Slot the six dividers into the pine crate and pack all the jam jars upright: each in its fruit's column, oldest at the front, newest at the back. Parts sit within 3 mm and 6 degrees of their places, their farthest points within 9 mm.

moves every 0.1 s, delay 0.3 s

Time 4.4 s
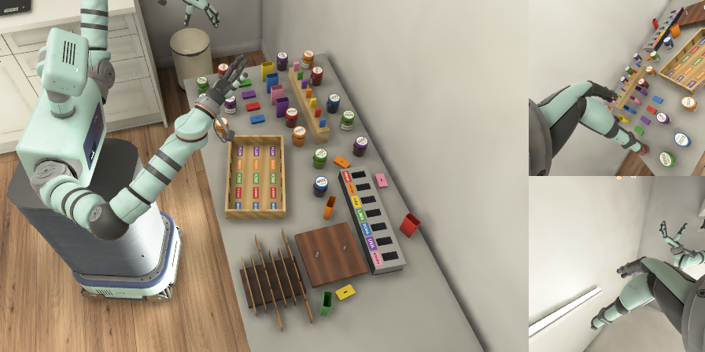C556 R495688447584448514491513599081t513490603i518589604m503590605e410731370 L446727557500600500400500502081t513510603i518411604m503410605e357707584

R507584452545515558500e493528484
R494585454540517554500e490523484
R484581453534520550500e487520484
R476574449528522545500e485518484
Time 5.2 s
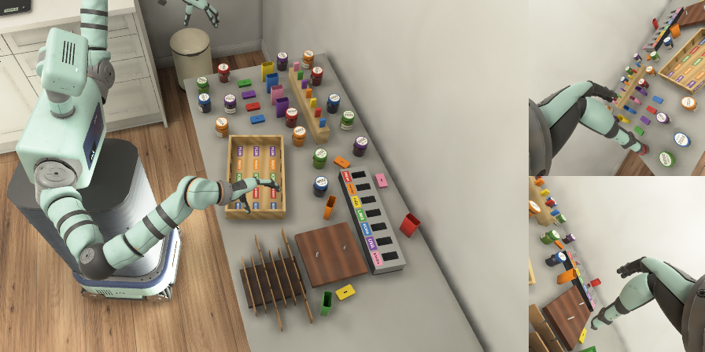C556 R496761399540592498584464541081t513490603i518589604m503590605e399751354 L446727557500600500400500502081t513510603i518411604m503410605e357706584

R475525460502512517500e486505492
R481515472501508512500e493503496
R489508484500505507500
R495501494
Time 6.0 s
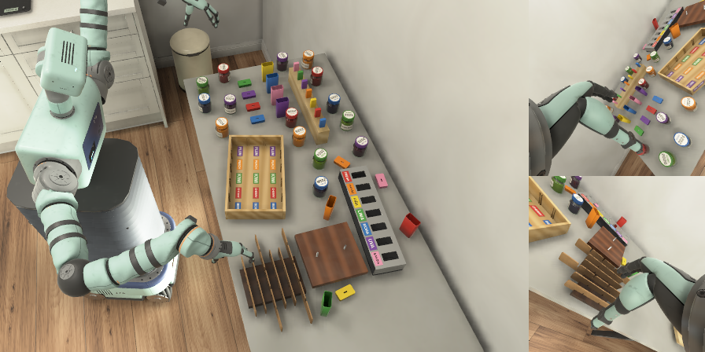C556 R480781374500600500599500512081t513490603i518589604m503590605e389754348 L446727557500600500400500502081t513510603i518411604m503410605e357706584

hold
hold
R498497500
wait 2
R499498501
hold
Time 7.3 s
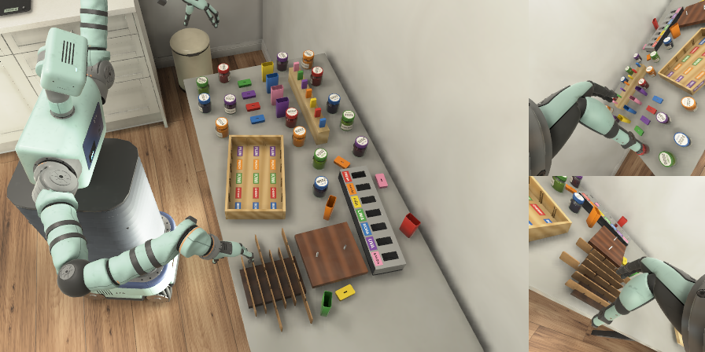C556 R480785374500600500599500512074t513496605i518582606m503583605e388756347 L446727557500600500400500502081t513510603i518411604m503410605e357706584

Rt500509500i500495500m500497500
R498498501t500501500i500500499m500499500
Rt500501500i500499500m500499500
Rt501516497i500488498m500492498
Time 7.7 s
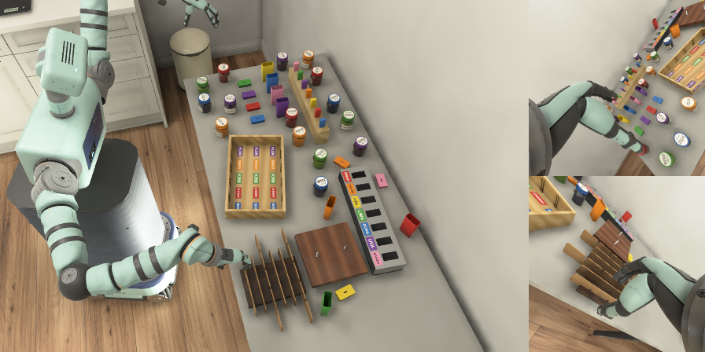C556 R480793374500600500599500512047t513509605i518568606m504569605e388759347 L446727557500600500400500502081t513510603i518411604m503410605e357706584

Rt500501500i500498500m500498500
Rt500507499i500495500m500497500 B504494505
Rt499494501i500505501m500501501 B513484516
B523473526
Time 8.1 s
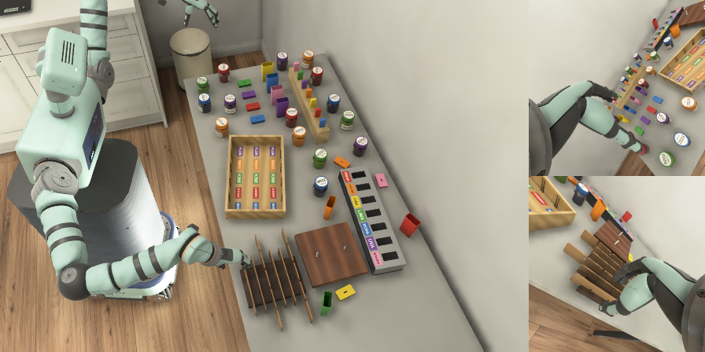C556 R480793374500600500599500512033t513518604i518562605m504565604e388758347 L446727557500600500400500502081t513510603i518411604m503410605e357706584

Ri500503500 B529465533
B530464534
B526469529
B518479520
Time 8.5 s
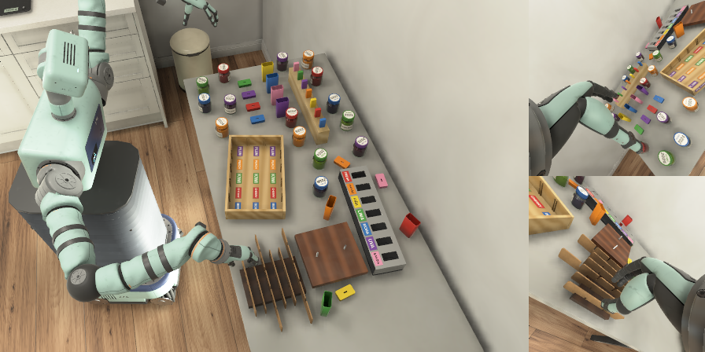C556 R492792375500600500598500518038t513515605i518565605m504565605e406759340 L447727556500600499400500496081t513510603i518411604m503410605e358706574

hold
hold
hold
hold
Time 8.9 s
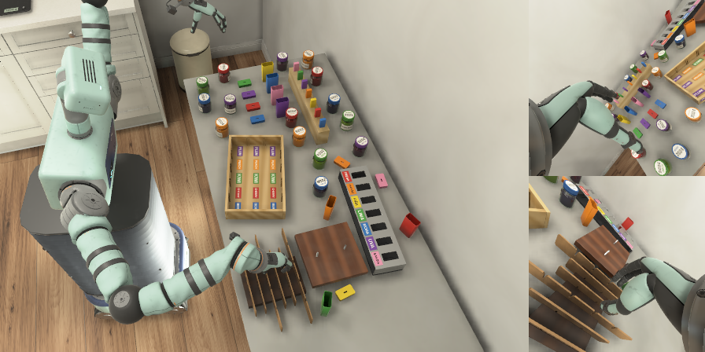C556 R511795373499600501597501525039t512514605i518565605m504565605e421758335 L453727550499600501401499489081t513510603i518411604m503410605e359707567

hold
hold
hold
hold
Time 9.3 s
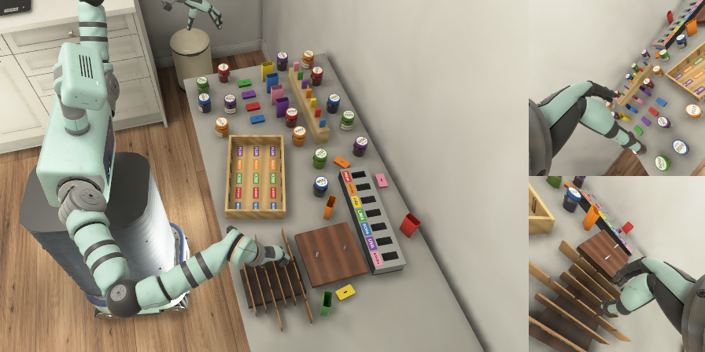C556 R508792375500600500597500525040t512514605i518565605m504565605e421759336 L450727553500600500401500489081t513510603i518411604m503410605e359706567

hold
hold
R504503501t500504500i500497500m500497500
R510509502t500506500i500495500m500495500
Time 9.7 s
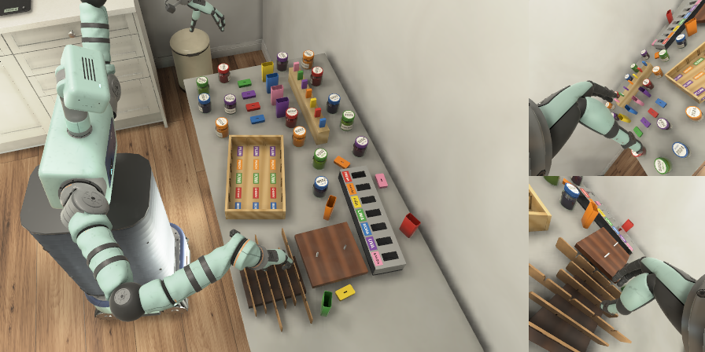C556 R509793374500600500597500525040t512514605i518565605m504565605e421758335 L451727552500600500401500489081t513510603i518411604m503410605e359706567

R514513504500499500500m500495500
R517516506t500505500i500495500m500495500
R520518507500499499500t500505500i500495500m500495500
R521519507500498499500i500495500m500495500
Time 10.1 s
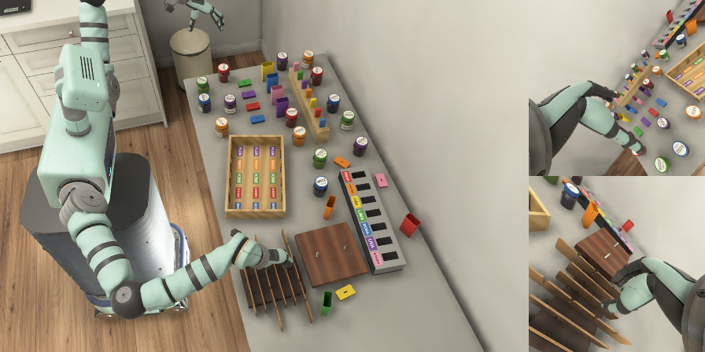C556 R512796375500600500597500525032t512517605i518562605m504562605e424761338 L451727552500600500401500489081t513510603i518411604m503410605e359706567

R521519507t500505500i500495500m500495500
R519519506499499500500t500505500i500495500m500495500
R512518504t500505500i500495500m500495500
R505516502t500505500i500495500m500495500
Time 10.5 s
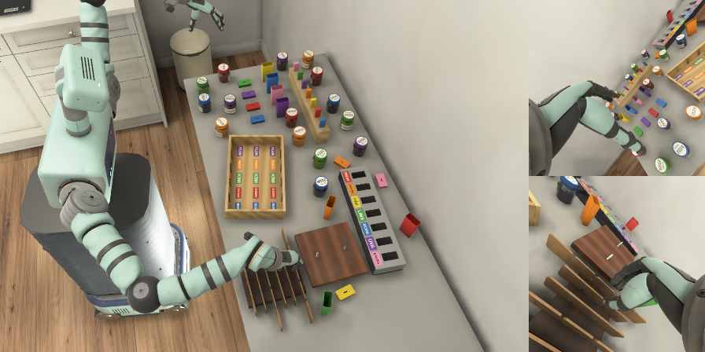C556 R521805378500600501596500528022t513522605i518556605m504556605e432768345 L451727552500600500401500489081t513510603i518411604m503410605e359706567

R501513500500500499500t500505500i500495500m500495500
R499510500t500505500i500495500m500495500
Rt500505500i500495500m500495500
R499500500t500506500i500494500m500495500
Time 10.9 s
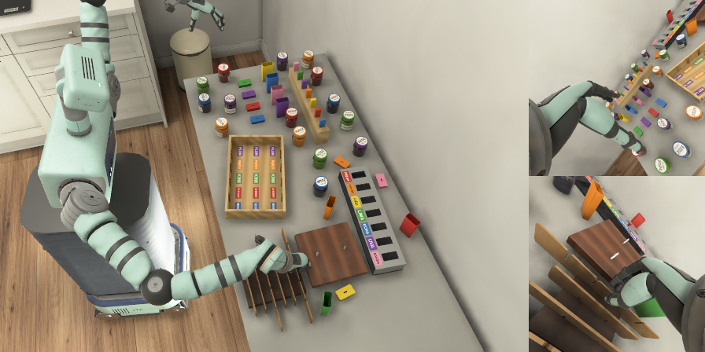C556 R526813380499600500596501529010t513528605i518551605m504550605e435772349 L451727552500600500401500489081t513510603i518411604m503410605e359706567

hold
Rt500507497i500496498m500498498
Rt501513494i499493496m500497497
Rt502517492i499491495m500495497
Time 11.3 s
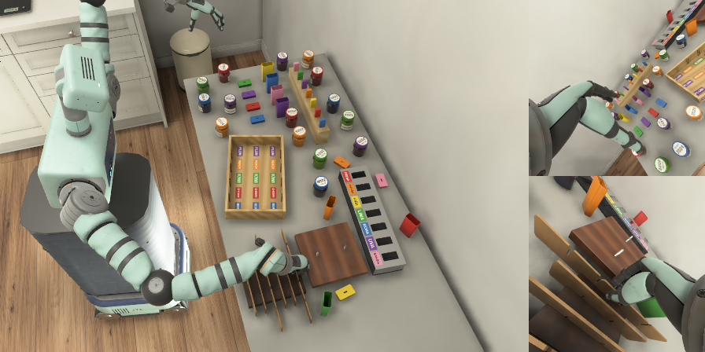C556 R526816380500600500596500529000t513532605i518545606m504545606e435773349 L451727552500600500401500489081t513510603i518411604m503410605e359706567

hold
Rt502515494i499490496m501494498
Rm501494497
R498497500
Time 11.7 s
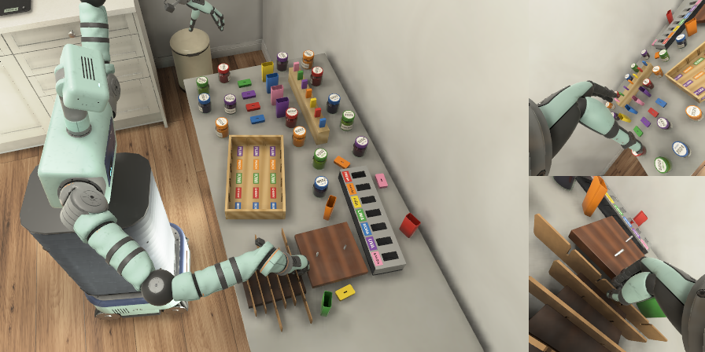C556 R526816380500600500596500529000t513535604i518545605m503546605e435773349 L451727552500600500401500489081t513510603i518411604m503410605e359706567

R498492500
R499485500
R499477500
R498471500
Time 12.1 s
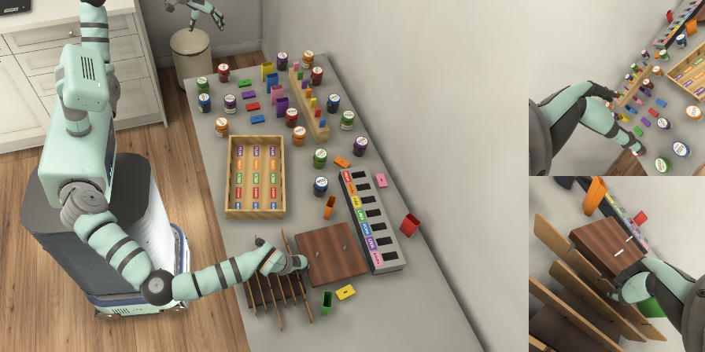C556 R526815380500600500596500529000t513534604i517545605m504545605e435773349 L451727552500600500401500489081t513510603i518411604m503410605e359706567

R499461501
R499454502500501500500
R497452509500503500500
R494456520499503500500
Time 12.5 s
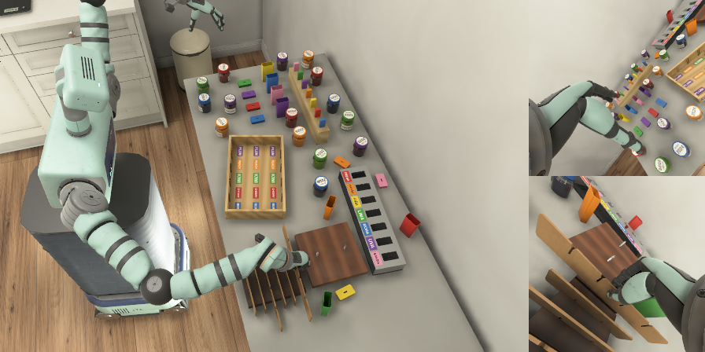C556 R526805380500600500596500529000t513534604i517545605m504545605e435767349 L451727552500600500401500489081t513510603i518411604m503410605e359706567

R490470534499503500500
R487485545499504500500
R487494549500504500500
R487498550500503500500
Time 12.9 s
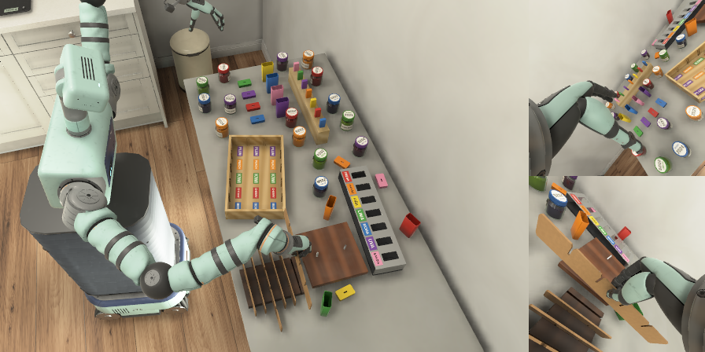C556 R525786386500600499597500525000t513534604i517545605m504545605e438759351 L451727552500600500401500489081t513510603i518411604m503410605e359706567

R486499550500503500500
R486498550500503500500
R486498550499503500500
R486499551500503500500
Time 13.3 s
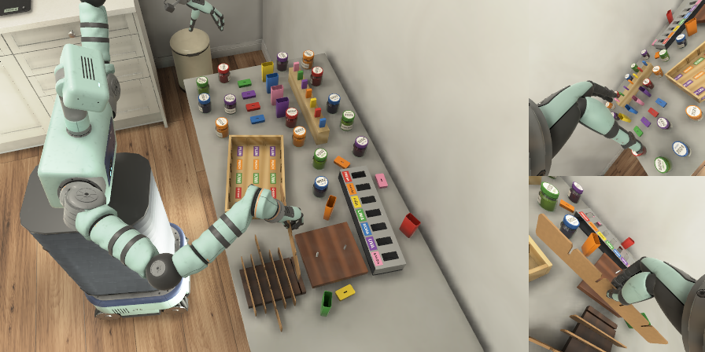C556 R519784408500600498598500520000t513534604i517545605m504545605e442758357 L451727552500600500401500489081t513510603i518411604m503410605e359706567

R486499550500504500500
R486499549500504500500
R486498550500503500500
R486498550499503500500
